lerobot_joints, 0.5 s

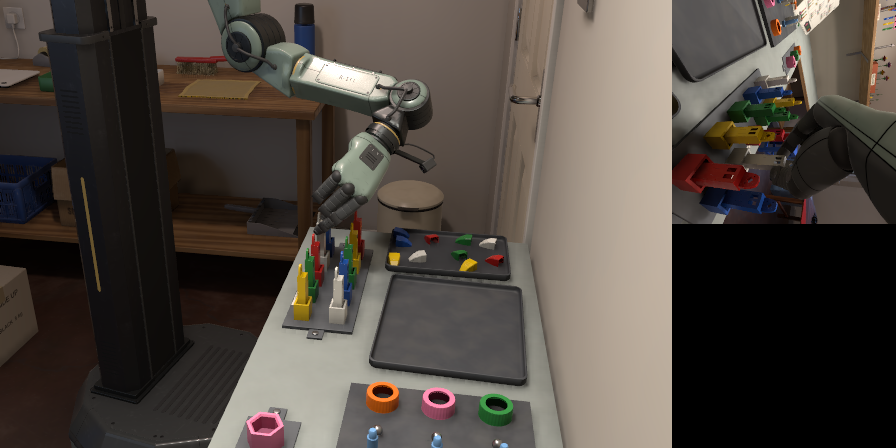R joints 9 19 65 -52 -102 55, 468 -237 94, -63 -16 -76, 17 -98 6, 3, tips 20 41 148, 22 72 150, 8 54 75, -13 51 67. Torso joints 784. Base. Camera 864 -1290 617, -30 85 -42, 94 34 1
{"j1.pos": 9.3, "j2.pos": 19.1, "j3.pos": 64.7, "j4.pos": -52.5, "j5.pos": -102.4, "j6.pos": 54.8, "grip.pos": 2, "thumb_x.pos": 20.0, "thumb_y.pos": 41.4, "thumb_z.pos": 147.8, "index_x.pos": 21.8, "index_y.pos": 71.9, "index_z.pos": 149.7, "middle_x.pos": 8.4, "middle_y.pos": 54.2, "middle_z.pos": 75.4, "ring_x.pos": -13.5, "ring_y.pos": 51.3, "ring_z.pos": 67.3, "t1.pos": 784.2, "forward.pos": 0.0, "left.pos": 0.0, "turn_left.pos": 0.0}

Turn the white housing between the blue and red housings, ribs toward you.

{"j1.pos": 9.3, "j2.pos": 19.8, "j3.pos": 61.1, "j4.pos": -51.9, "j5.pos": -100.6, "j6.pos": 57.2, "grip.pos": 0, "thumb_x.pos": 22.4, "thumb_y.pos": 56.4, "thumb_z.pos": 142.8, "index_x.pos": 24.1, "index_y.pos": 56.4, "index_z.pos": 144.3, "middle_x.pos": 8.3, "middle_y.pos": 53.4, "middle_z.pos": 76.0, "ring_x.pos": -13.4, "ring_y.pos": 50.5, "ring_z.pos": 67.8, "t1.pos": 784.3, "forward.pos": 0.0, "left.pos": 0.0, "turn_left.pos": 0.0}
